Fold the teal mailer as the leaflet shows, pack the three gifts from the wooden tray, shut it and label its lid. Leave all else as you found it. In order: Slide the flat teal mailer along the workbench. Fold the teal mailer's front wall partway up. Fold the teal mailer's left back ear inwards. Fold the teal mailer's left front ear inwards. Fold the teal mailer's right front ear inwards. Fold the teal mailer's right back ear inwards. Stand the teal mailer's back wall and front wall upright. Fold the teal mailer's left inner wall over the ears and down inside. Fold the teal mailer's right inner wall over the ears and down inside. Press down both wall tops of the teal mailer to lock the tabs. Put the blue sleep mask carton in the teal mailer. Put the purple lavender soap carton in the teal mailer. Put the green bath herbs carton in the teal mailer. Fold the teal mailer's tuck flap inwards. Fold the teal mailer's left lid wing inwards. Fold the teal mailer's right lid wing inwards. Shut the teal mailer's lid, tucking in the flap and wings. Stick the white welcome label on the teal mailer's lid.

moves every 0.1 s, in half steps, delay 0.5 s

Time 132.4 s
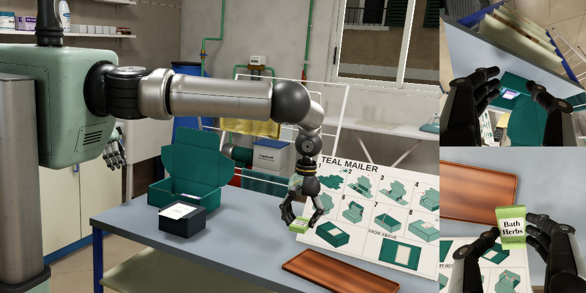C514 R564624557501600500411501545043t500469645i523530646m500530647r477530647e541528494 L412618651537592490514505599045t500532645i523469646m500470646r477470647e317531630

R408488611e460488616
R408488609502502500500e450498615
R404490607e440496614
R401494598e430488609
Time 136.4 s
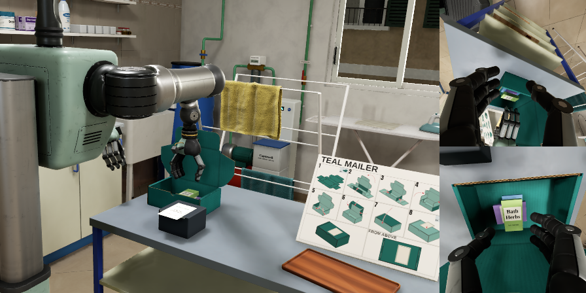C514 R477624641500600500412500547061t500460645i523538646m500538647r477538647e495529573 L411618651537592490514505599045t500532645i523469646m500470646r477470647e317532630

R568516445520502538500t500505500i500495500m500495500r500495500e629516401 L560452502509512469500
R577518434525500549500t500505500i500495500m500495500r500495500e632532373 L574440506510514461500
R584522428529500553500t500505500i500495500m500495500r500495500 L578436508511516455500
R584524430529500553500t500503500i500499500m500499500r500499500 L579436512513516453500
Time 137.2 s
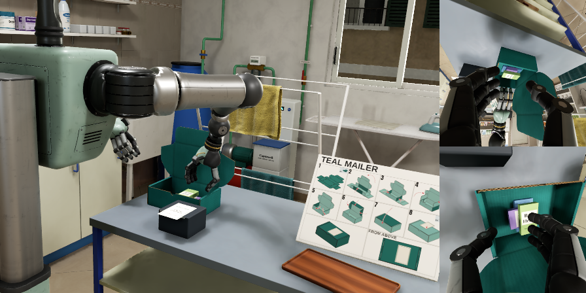C514 R494629627465592519419460544051t500464645i523533646m500533647r477533647e527535543 L428605653562577490525492596045t500532645i523469646m500470646r477470647e314533629

R498524500t500499500m500501500 L535474570522506460500
R498516498 L525482551517504472500
R498516496m500499500r500499500 L513492526510502483500
L505496509
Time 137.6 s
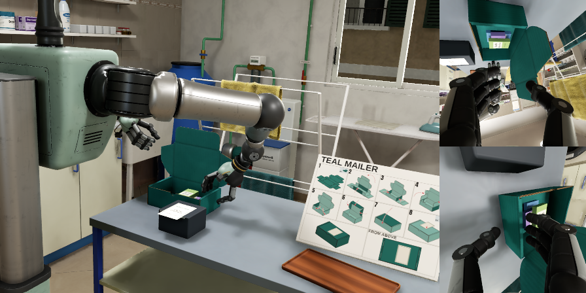C514 R504635620446579529431439538043t500469644i523530646m500530647r477530646e533544529 L444593662584553491529470591045t500532645i523469646m500470646r477470647e317539629

Ri500497500m500497500r500497499
Ri500496500m500496500r500496499
Rm500495500 L500500498
R496518496i500495500r500495499 L515500492506502501500
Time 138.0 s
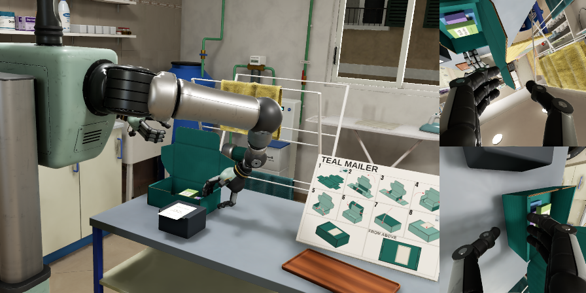C514 R504638620445578530432437537047t500469644i523533647m500533647r477533647e533545530 L450589673594534492524453585045t500532645i523469646m500470646r477470647e322544631

R496526496m500495500 L532502483514504499500
R499526494i500494500m500494500r500494499 L553504475522508498500
Ri500493501 L566508469528510499500
Rm500492500r500493500 L562510466536512498500
Ri500492501r500492500 L548510467545516497500
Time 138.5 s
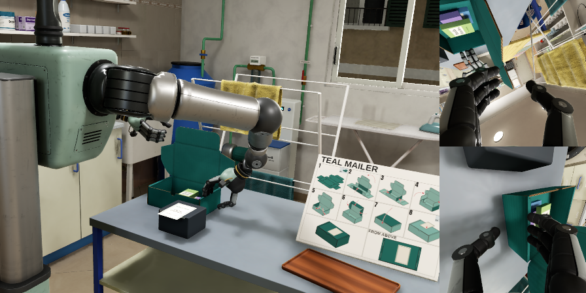C514 R504638620444577530432437537047t500469644i523533646m500533647r477533647e533546530 L451589673594534493524452585045t500532645i523469646m500470646r477470647e323544631

Ri500491500m500491500 L523506472553518496500
Rm500490499r500491499 L500506480561522496500
Ri500490499m500490499r500490499 L485508486565522495500
R496524496495502493500i500489499m500489499r500490499 L485510488563522495500
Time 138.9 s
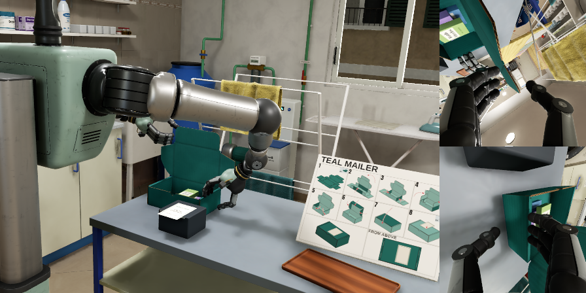C514 R504638620444577531432436536048t500469644i523534647m500534647r477534646e532546530 L462590667594534493529437573045t500532645i523469646m500470646r477470647e331545633

Rr500490499 L485514490565522495500i500502500e494482501
Ri500489499r500490499 L485516492567522495500t500499500
Rm500490499r500490499 L487522493567522495500i500503500
L487528493565522497500t500498500
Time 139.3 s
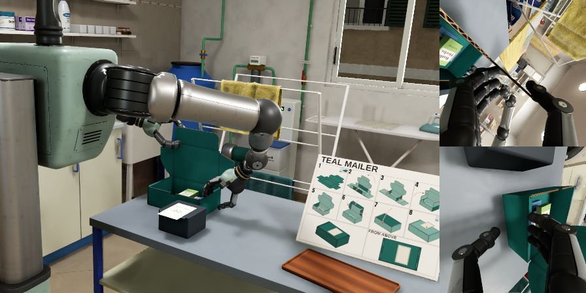C514 R504638620444577531432436536047t500469644i523533647m500533647r477533647e532546530 L466592662594534493534413536045t500533645i523468646m500470646r477470647e331543633

Ri500489499m500489499 L488538495559520496500i500502500
Rr500490499 L492544497545514497500t500496499
Rr500490499 L496548500518504500500i500498501
L502546504494494503500t500494499i500497501
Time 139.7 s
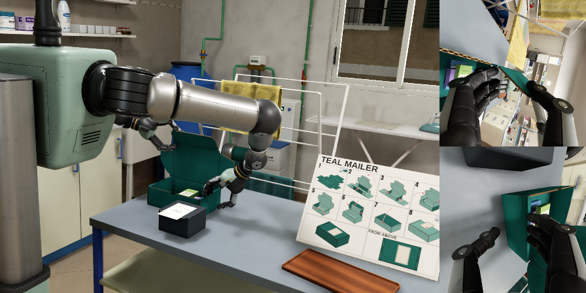C514 R504638620444576531432436536046t500469644i523532647m500532647r477532647e532546530 L463595659594534492532406486046t500534645i523468646m500470646r477470647e330540633

L506536505469480505500t500495499i500501500m500501500r500501500
Ri500489499r500490499 L506526503449470507500t500493499i500503500m500503500r500503500
L506520501441466506500t500491498i500504499r500504499
L508516501439464506500t500496500i500498500m500499500r500499500
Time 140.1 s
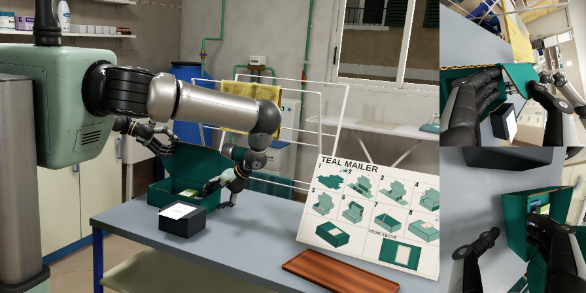C514 R504638620444577531432436536045t500469644i523531647m500531647r477531647e532546530 L461602657594533493525418449049t500536645i523472646m500470646r477470647e331542633

L510516503439460506500i500496500
L514514503441458506500t500496500e506512499
L514514503441460504500
L516510504441460502500t500494499
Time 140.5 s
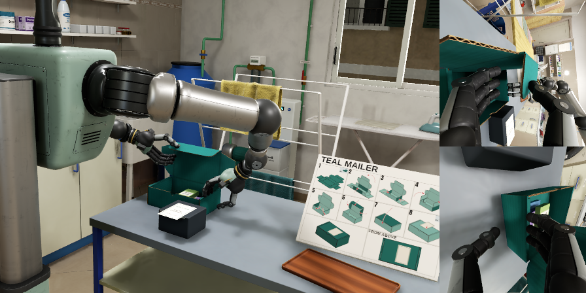C514 R504638620444576531432436535045t500469644i523531647m500531647r477531647e532546530 L462608658594535499533409476047t500536645i523473647m500471646r477471647e331547632

L516512504441460502500
L517510506440458500500t500493499
L517512506440458498500
L518508504442460498500t500493499
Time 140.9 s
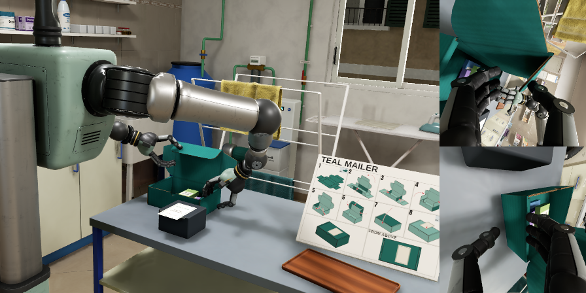C514 R504638620444576531432436535044t500469644i523530647m500530647r477530647e532546530 L464610658591539510536410526048t500535645i523470646m500470646r477470647e331550632

L516508504450466499500
Rr500491499 L510506501462474498500
L487508489468488499500t500499500
Rm500491498 L458510476470500497500
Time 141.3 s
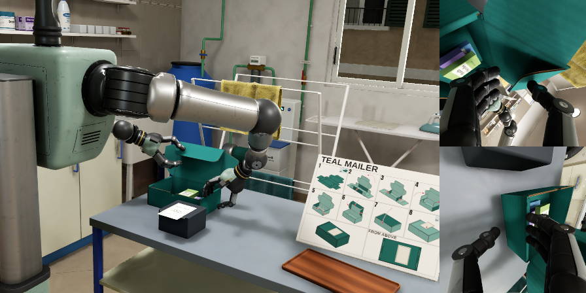C514 R504638620444576531432436535044t500469644i523530647m500530647r477530647e532546530 L468611659588544518521430569046t500533645i523470646m500470646r477470647e334554631

L429514464462506494500t500502501e435492487
Rr500492498 L408516460454510493500t500503501
L395512481456514499500t500504501
L392508509463520504500t500504500
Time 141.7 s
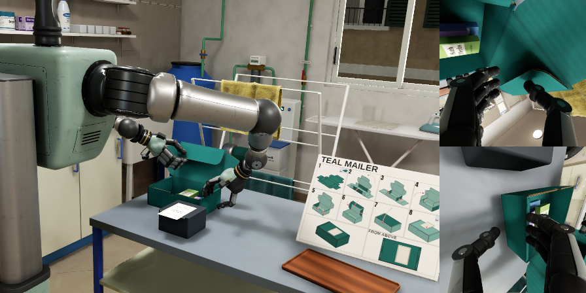C514 R504638620444576531432435535044t500469644i523531647m500530647r477530647e532546530 L470612659584549522502455590040t500528644i523470646m500470646r477470647e335556631

Rr500492499 L413500523475518505500t500503500
Ri500491499 L435500521481514506500
Rm500492499r500493499 L465500512
L489500505496502502500
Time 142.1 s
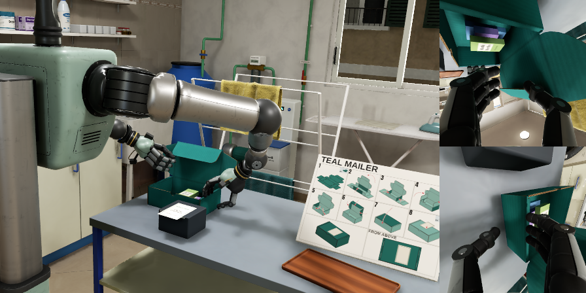C514 R504638620444576531432436535044t500469644i523530646m500530646r477530646e532546530 L453615652586550504506482598042t500529645i523470646m500470646r477470647e319554627

hold
Rm500492500r500493500
hold
Ri500491499
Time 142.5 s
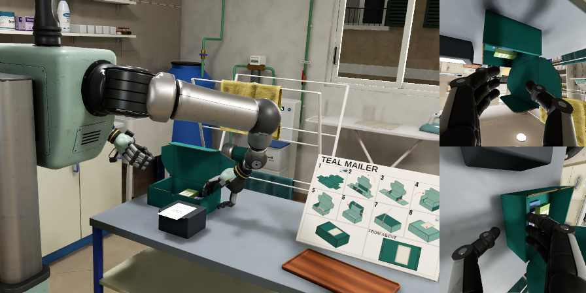C514 R504638620444577531432436536044t500469644i523530646m500530646r477530646e532546530 L436615656584553486518499598045t500532645i523470646m500470646r477470647e314550626

L504500500
Ri500491499 L506500501
hold
hold
hold
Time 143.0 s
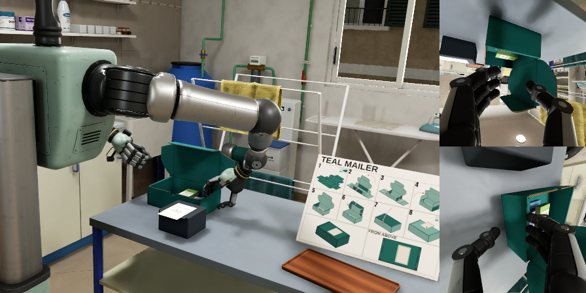C514 R504638620444577531432436536044t500469644i523531646m500531647r477530646e532546530 L435615656584553485518500598045t500532645i523470646m500470646r477470647e314550626

R499530490 L499508524500498504500
L496516554501494508500
R499532490r500493499 L495522584503490512500
L493526602503488514500
L499524608501488514500
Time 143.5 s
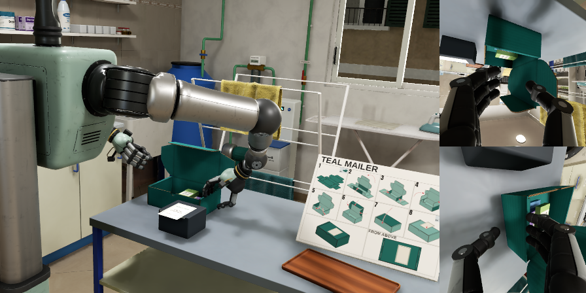C514 R504638620444577531432436536045t500469644i523531646m500531647r477530647e533546530 L436615656584553485518500598045t500532645i523470646m500470646r477470647e314550626

L509520604501488514500
Ri500490499 L530514594
Rr500492499 L550506580
Ri500489499 L562502545
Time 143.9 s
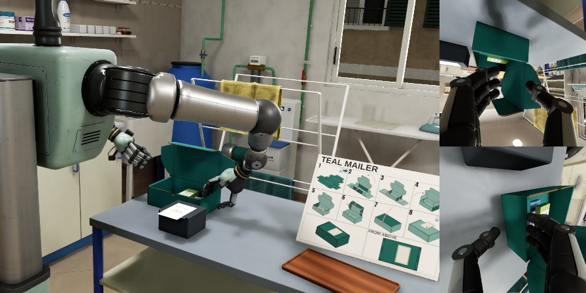C514 R504638620444576532432435536045t500469644i523531646m500531647r477531647e533547530 L435619670581558490513500599045t500532645i523470646m500470646r477470647e323550630

L559498508
Rm500490499r500491499 L531500475502500496500
L497500453501504492500
Ri500488499 L480498440499506490500e426508494
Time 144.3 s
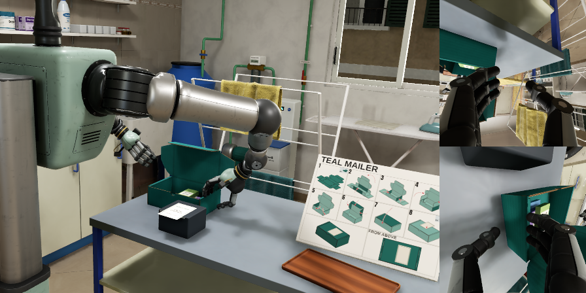C514 R504638620444576532432435536045t500469644i523531646m500531647r477531647e533547530 L439623691577564494507501600045t500532645i523470646m500470646r477470647e345549634

L485496434499508488500
Rr500490499 L495500431499508488500
Rm500490499 L513500435497510486500
Ri500488499 L532502445498512484500
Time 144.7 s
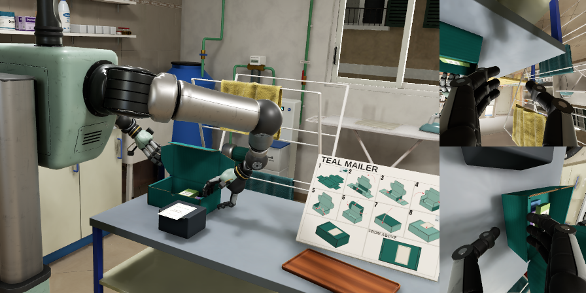C514 R504638620443576532433435535046t500469644i523532647m500532647r477532647e533547530 L448623691578562494508500600045t500532645i523470646m500470646r477470647e347551634

Rm500489499 L545506456498514484500r500496500
L545506475497512486500
L540506484497510488500
L527504493r500493501
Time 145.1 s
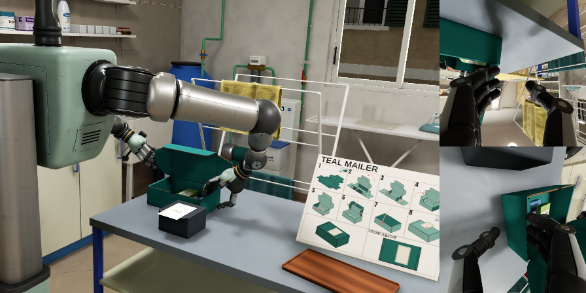C514 R504638620444576532433435536045t500469644i523531646m500531647r477531647e533547530 L445622677582556489513500599045t500532645i523470646m500470646r477472647e334554632

Lr500492502
Lr500493502
hold
hold
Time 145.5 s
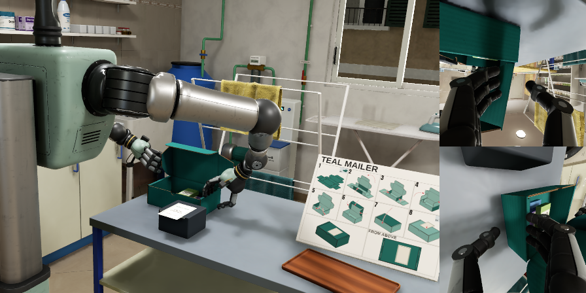C514 R504638620444576532433435536044t500469644i523530646m500530647r477531647e533546530 L453623670587545480522500597045t500532645i523470646m500470646r477474645e340559631

Rm500490499 L509500495500498500500t500499500i500501500m500501500r500500501
L515498490500496500500t500495500i500505500m500505500r500505500
L519500488
L521500488t500495500i500505500r500506499
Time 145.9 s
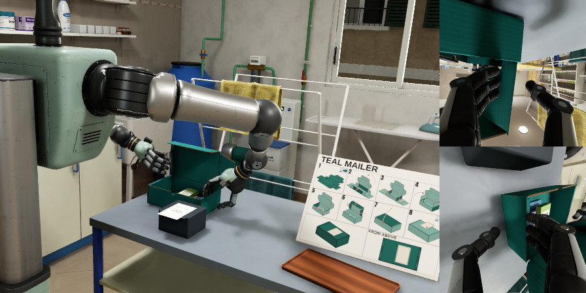C514 R504638620443576532433435535044t500469644i523530646m500530647r477531647e533547530 L456623669588543479524500597045t500532645i523470646m500470646r477468647e341559631

L521500490t500495500i500505500m500504500r500505500
Ri500489499 L519500494t500495500i500505500m500504500r500505500
L517500496t500495500i500505500m500504500r500499500
Rr500491498 L517500496t500501500i500505500m500504500
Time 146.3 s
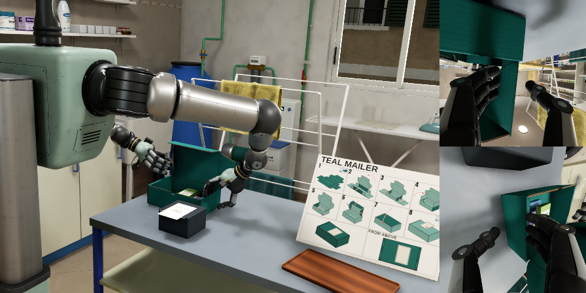C514 R504638620443576532433435535044t500469644i523530646m500530647r477531647e532547530 L457623667588543480523500597041t500530645i523472646m500472646r477470647e341560630

L517500496t500501500i500505500m500504500
L515500495i500504500m500504500
Rm500491498 L513500495i500505500m500504500
L509500495i500505500m500504500
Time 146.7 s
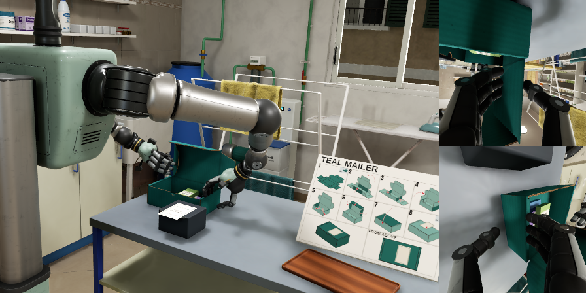C514 R504638620443576532433435535044t500469644i523531646m500531647r477531647e532547530 L461623665588543480522500597031t500525645i523477646m500477646r477475646e343560630

Rr500491499 Lm500504500
Rm500491499 Li500505500m500499500
Li500505500
Li500505500
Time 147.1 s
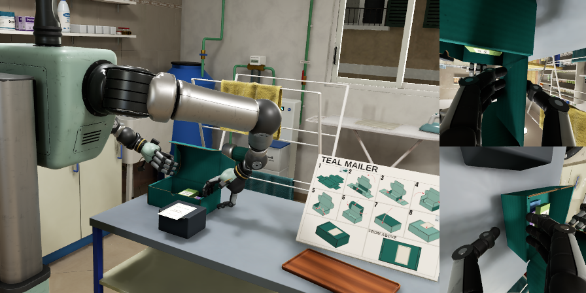C514 R504638620443576532433435535044t500469644i523531646m500530647r477530646e532547530 L464623664588543480522500597027t500526645i523483646m500481646r477472646e345561630

Li500505500
Li500505500
Li500500499
Lt500494499i500502499m500502500r500502500
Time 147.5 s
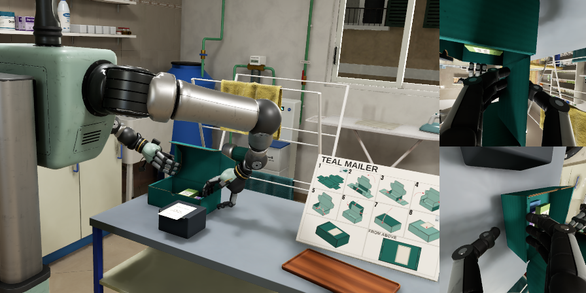C514 R504638620443576531433435536044t500469644i523531646m500530646r477530646e532547530 L464623664588543480522500597026t500526645i523488646m500483646r477472646e345561630

Lt500489497i500504498m500504499r500505499
Rm500491500r500492500 Lt500486496i500505498m500506498r500507499
L502500500t500488496i500505498m500506498
Lt500490497i500507498m500506499r500507499
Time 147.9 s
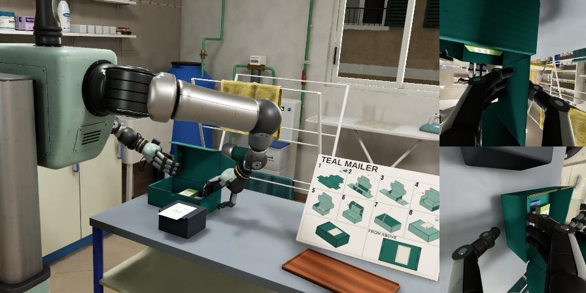C514 R504638620443576532433435536044t500469644i523531646m500530646r477530646e532547530 L464623664588543480522500597027t500527645i523492647m500482646r477472646e345561630

Ri500489499 Li500508497m500505499r500506499
Rr500491499 Lt500495499i500506498
Rm500490499 Lt500497500m500502500r500502500
Lt500496500i500505499
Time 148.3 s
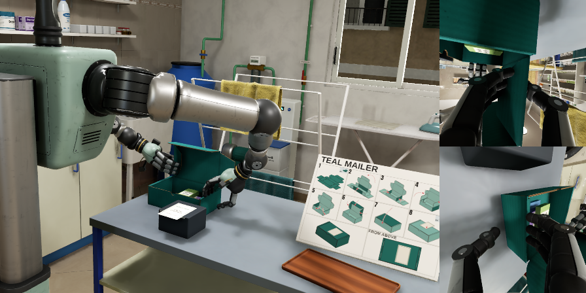C514 R504638620443576532433435536045t500469644i523531647m500531646r477531647e533547530 L464623664588543480522500597018t500520644i523494646m500485645r477476646e345561630

Ri500488499 L500500500r500501500
L500500500t500495499m500502500r500502500
Lm500503500
Lt500494499i500506498r500503500
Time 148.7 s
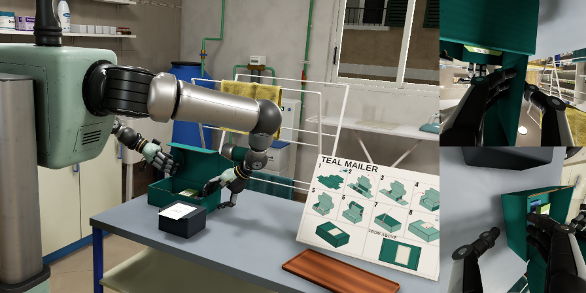C514 R504638620444576532433435536045t500469644i523531647m500531647r477531647e533547530 L465623664588543480522500597012t500518643i523497645m500489645r477480646e345561630

Rr500490499 Lt500494498m500503499r500503499
hold
Lt500494498i500506498m500503499
Rm500489498 Lt500492498i500507497m500504499r500502500
Lt500491497r500503499
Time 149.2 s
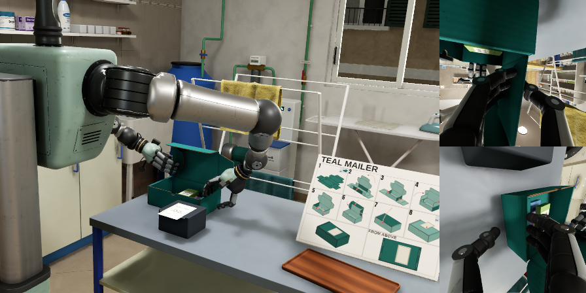C514 R504638620443576532433435536045t500469644i523531647m500531647r477531647e533547530 L464623664588543480522500597011t500518644i523498646m500489646r477480646e345561630

Rr500490498 Lt500490496i500508496m500504498r500503499
Ri500488498 Lt500495498i500504498m500502499r500502499
Lt500501500i500501500m500500499r500499500
Lt500502500i500499500m500499500
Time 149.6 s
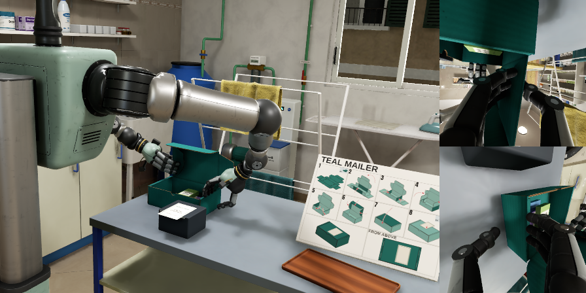C514 R504638620443576532433435535045t500469644i523531647m500531647r477531647e533547530 L464623664588543480522500598009t500517644i523499646m500491645r477482645e345561630

Lt500502500i500499500m500498500r500498500
Ri500489499 Lt500501500i500499499r500498500
Rm500491499r500492499 Lt500501500i500498500m500498501r500497501
Lt500504500i500495500m500495501r500494501
